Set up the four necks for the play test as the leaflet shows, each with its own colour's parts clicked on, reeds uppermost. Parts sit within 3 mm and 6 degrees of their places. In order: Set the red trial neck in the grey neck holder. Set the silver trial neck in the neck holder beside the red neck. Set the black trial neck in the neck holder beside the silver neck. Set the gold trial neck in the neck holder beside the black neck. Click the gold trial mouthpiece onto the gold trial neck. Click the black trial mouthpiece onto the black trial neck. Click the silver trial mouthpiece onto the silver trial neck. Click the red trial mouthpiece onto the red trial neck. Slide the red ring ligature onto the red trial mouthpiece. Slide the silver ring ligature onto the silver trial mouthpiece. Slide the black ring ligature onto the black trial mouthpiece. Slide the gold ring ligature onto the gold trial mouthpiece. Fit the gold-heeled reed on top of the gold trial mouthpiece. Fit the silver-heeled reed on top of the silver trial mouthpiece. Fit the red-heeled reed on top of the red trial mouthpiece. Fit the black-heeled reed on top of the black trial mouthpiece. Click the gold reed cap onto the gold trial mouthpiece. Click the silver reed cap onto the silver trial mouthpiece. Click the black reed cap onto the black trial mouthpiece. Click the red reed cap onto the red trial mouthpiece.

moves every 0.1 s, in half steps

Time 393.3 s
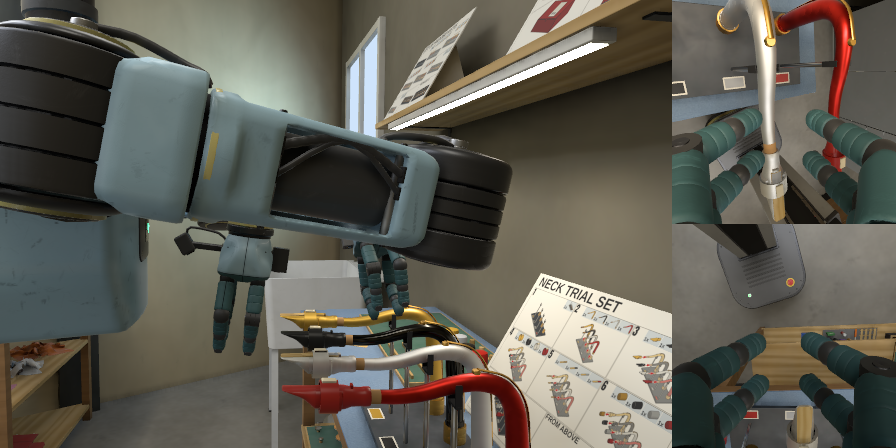C504 R468546411487599496488502599025t518479631i519520631m481520632r481480631e521501353 L518538427517587454504453412031t518523631i519476631m481477631r481523631e445505490

hold
L497498497
hold
Rt500494502i500507502m500507502r500493503
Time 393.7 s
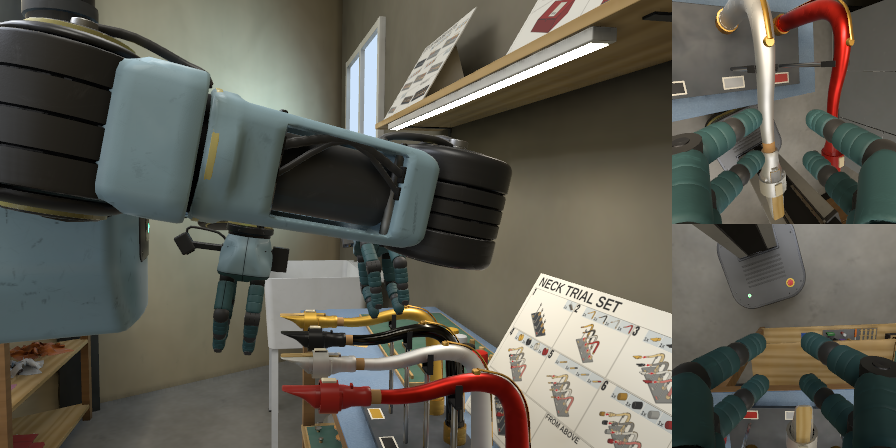C504 R468546411487599496488502599025t518479631i519520631m481520632r481480631e521501353 L518537427517587454504453412031t518523631i519476631m481477631r481523631e445505490

Rt500479503i500521503m500521503r500478504
Rt500464502i500536502m500537502r500463502
Rt500462498i500539498m500540498r500461498
Rt501473496i500530496r500471496
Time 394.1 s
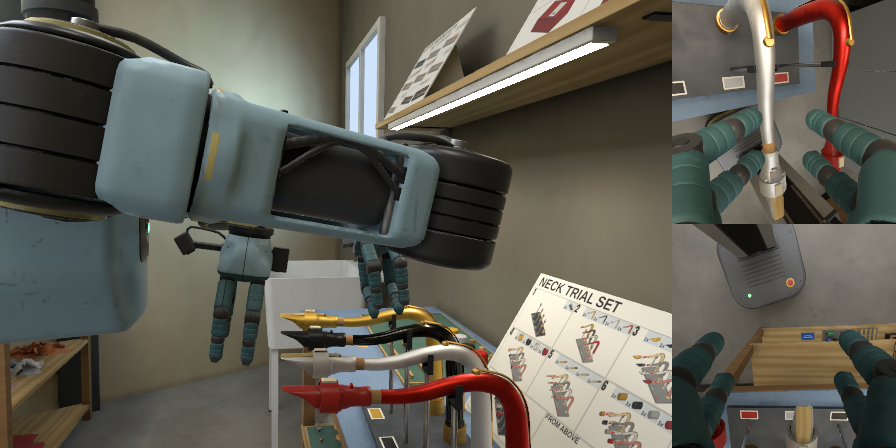C504 R468546411487599496488502599096t518442633i519555634m481555634r481445634e521501353 L518537427517587454504453412031t518523631i519476631m481477631r481523631e445505490

hold
hold
hold
R517494487501480498500t500505500i500494500m500495499r500505500 L476496522
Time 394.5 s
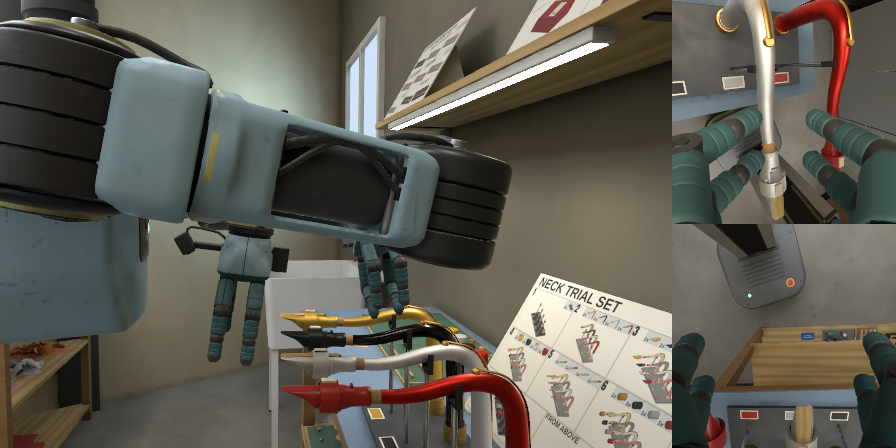C504 R468546411487599496487502599112t519434631i519566631m481565632r481435631e521501353 L518537427516587454504453412031t518523631i519476631m481477631r481523631e445505490

R538488474501456498500t500513500i500487500m500489499r500512500 L451492547
R567482463501432496500m500489500 L423486576
R589478453501418496500t500512500i500488500m500489500r500511500 L407484592
R610478445501412498500t500512499i500488500m500488500r500511500 L398482602
